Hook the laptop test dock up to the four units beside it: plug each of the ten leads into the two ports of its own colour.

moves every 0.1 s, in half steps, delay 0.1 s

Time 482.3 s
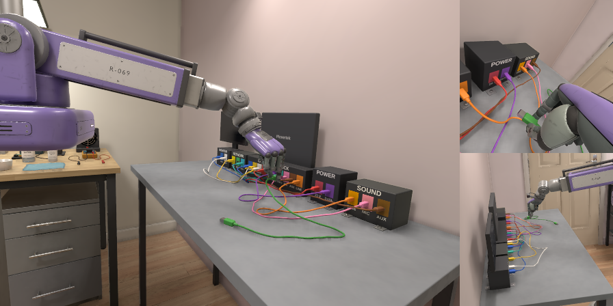C508 R530538418512598517573503431000t517542622i517565623m507533570r493528564l483531556e478484417

R463498604502514501500
R462504606502516501500
R467508606502518501500
R474514606500520500500
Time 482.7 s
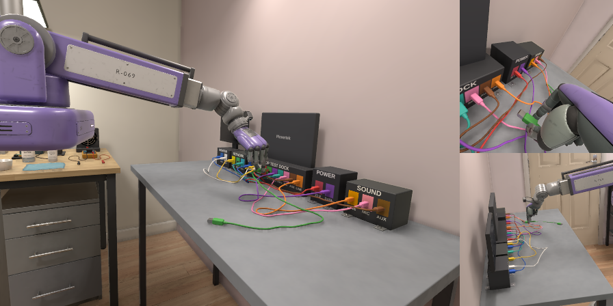C508 R522538439514598516564503424000t517542622i515565623m507533570r493528564l483531557e473484437

R484520605500520500500
R500526594500516500500
R510528582501514498500
R516524562499510497500
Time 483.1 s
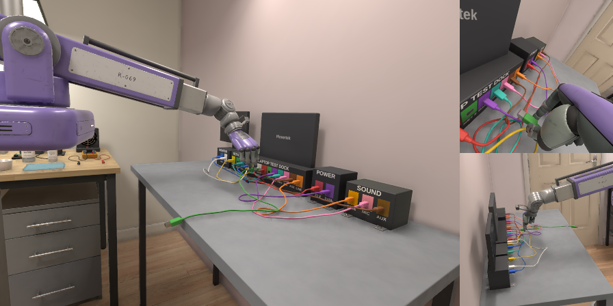C508 R521542460517598513554502416000t517542622i515565623m507533570r493528564l483531557e473488458

R517518541499508497500
R512510519t502521489i504475492
R504504505t500515493i503483496m500500499r499500498l501500500
Rt500511495i502487497
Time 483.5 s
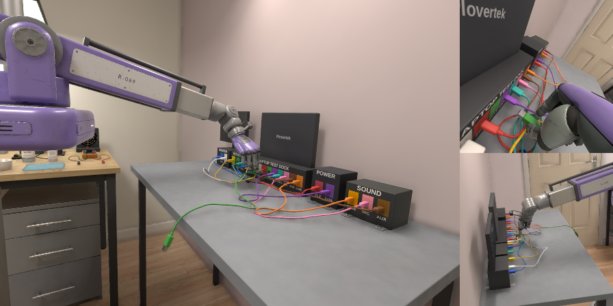C508 R524546468519598511550500413000t517542622i515565623m507533570r493528564l483531557e477492469

Rt500512495
Rr500501499
hold
hold
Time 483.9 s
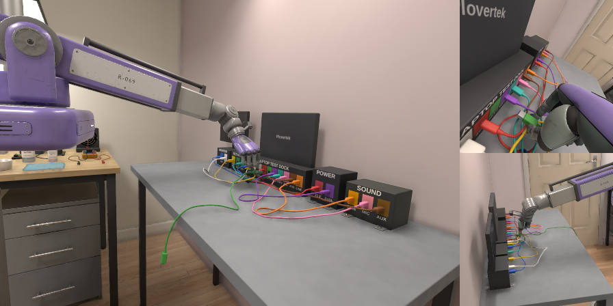C508 R523546467519598512550501413000t516541622i515566623m507533570r492528564l483531556e477492469

hold
hold
hold
hold
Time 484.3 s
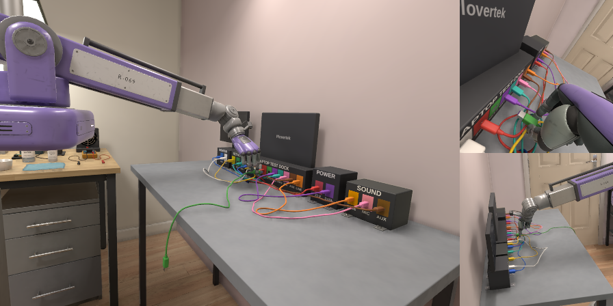C508 R523546467519598512550501413000t516541622i515566623m507533570r492529564l483531556e477492469

hold
hold
hold
hold
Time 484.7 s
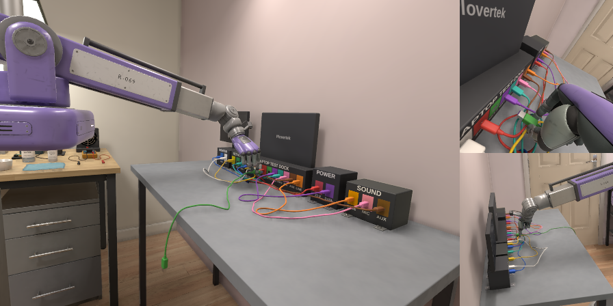C508 R523546467519598512550501413000t516541622i515566623m507533570r492529564l483531556e477492469

hold
hold
hold
hold
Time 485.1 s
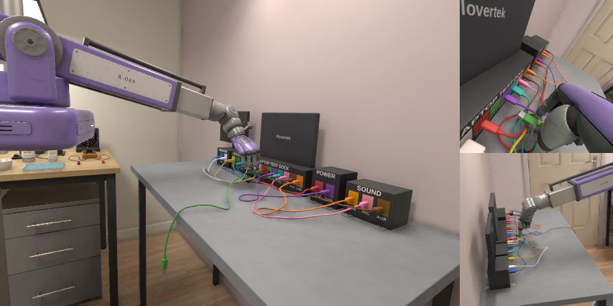C508 R523546467519598512550501413000t516541622i515566623m507533570r492529564l483531556e477492469

R506500506498498499500
R513504513497496498500
R519506519497494498500
R521506520497494498500
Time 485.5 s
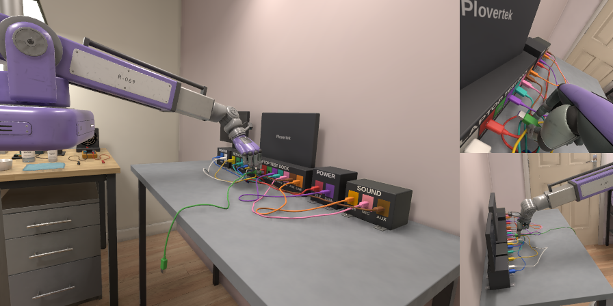C508 R525547469519598510552499414000t516541622i515566623m507533570r492529564l483531556e478493470

R518504516497494498500
R513502510
R507500504
R502500501500498500500
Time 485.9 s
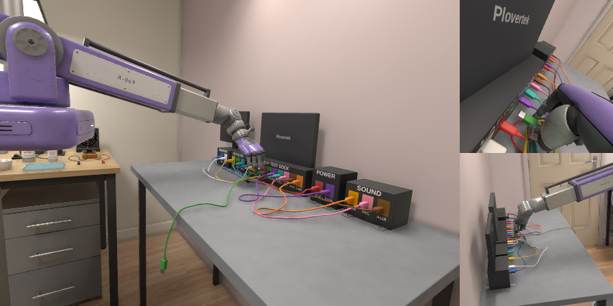C508 R529548472520598509554497416000t515541622i515566623m507533570r492529564l483531556e481495474

hold
hold
R499498497
hold
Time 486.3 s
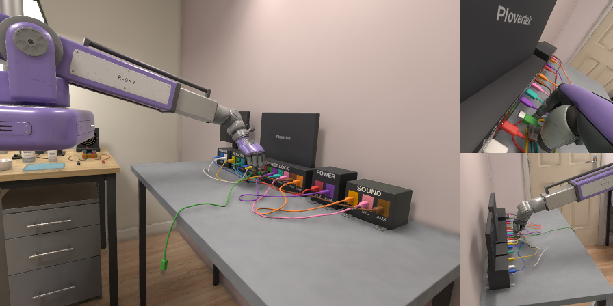C508 R529548473520598509555497417000t515542622i515566623m507533570r492529564l483531556e481495474

R503498499501502498500
R510498504502506497500
R513498506504506498500
R511498505
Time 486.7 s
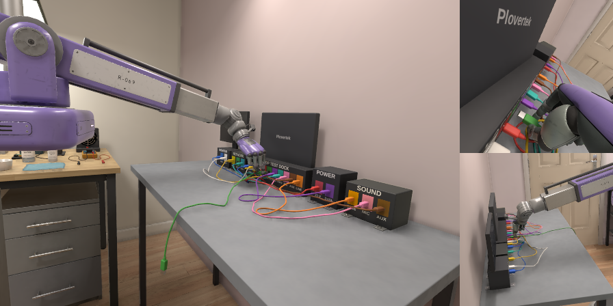C508 R530548473521597509553497415000t515541622i515566623m507533570r492529564l483531556e482495474

R508498503
R505498503
R505498503
R503498502
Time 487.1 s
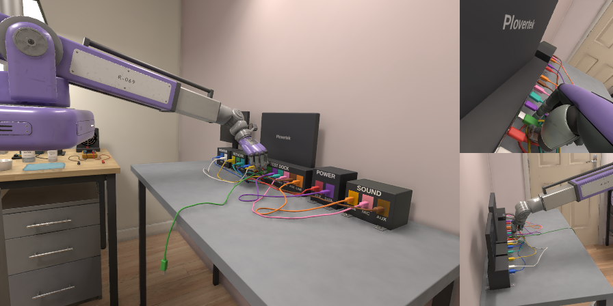C508 R532547474521597510552497415000t515542622i515566623m507533570r492529564l483531556e484495475

R504500500
Rt503515494i503483496l500500501
Rt503517492i503480495
R500498500t504520491i504477494
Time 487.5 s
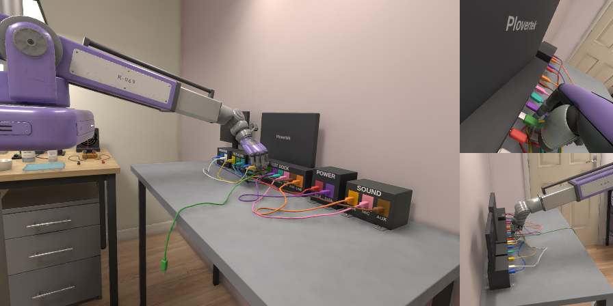C508 R532548475521597510552497415000t514542621i516566623m507533570r492529564l483531556e485495476

Rt504522489i504475493
Rt505528485i505468489
Rt505529483i505466487
R500500500501500498500
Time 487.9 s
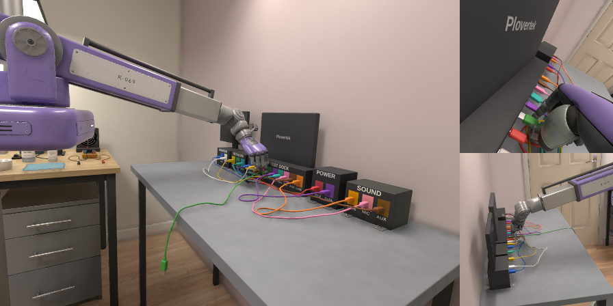C508 R532547474521597510552497415000t514543621i517566623m507533570r492529564l483531556e485495476

R499500502505500492500
R499500502508500486500
R502500504509500489500
R506500506505502496500
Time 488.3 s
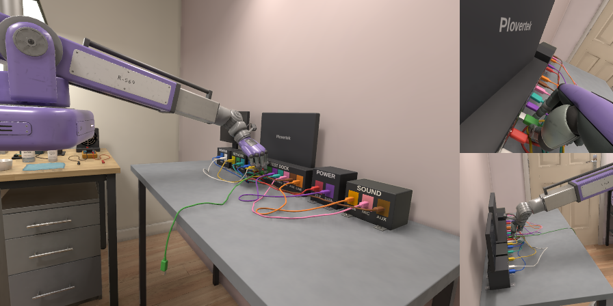C508 R532548475527595513552497414000t514543621i515566623m507533570r492529564l483531556e483496475

R509500508503502499500
R511500509503502499500
R511498509503502499500
R511498509501502498500
